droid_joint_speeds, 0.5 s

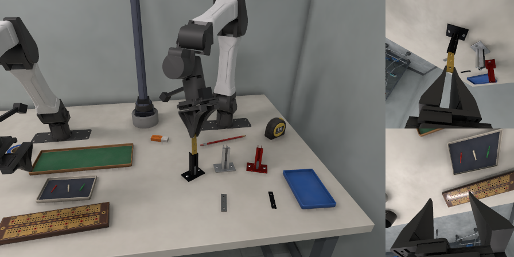R joints 0 25 73 82 89 3, 398 -297 127, 0 1 -100, 6 100 1, 75. L joints 35 -6 107 60 111 62, 324 145 138, 46 12 -88, -47 87 -12, 14. Camera 967 59 548, -85 11 -52, 13 99 -1

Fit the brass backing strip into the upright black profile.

[0.00, 0.00, 0.00, 0.00, 0.00, 0.00, 0.00, -0.08, 0.17, -0.18, 0.14, -0.11, -0.03, 0.95]
